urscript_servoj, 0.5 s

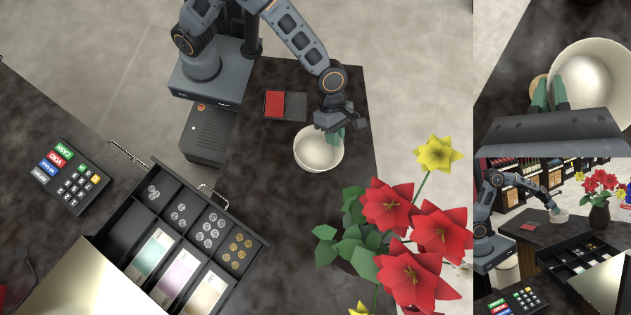R joints -71 24 99 137 -30 51, 298 511 88, 49 39 -78, 75 -64 15, 11. Torso joints 501. Camera 635 339 781, -28 -12 -95, -28 96 -4
servoj([-1.2474, 0.4109, 1.7337, 2.3997, -0.5230, 0.8927])
rq_move(224)
set_torso([0.501])

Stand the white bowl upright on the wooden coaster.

servoj([-1.3652, 0.5109, 1.6599, 2.3213, -0.5810, 1.0442])
rq_move(255)
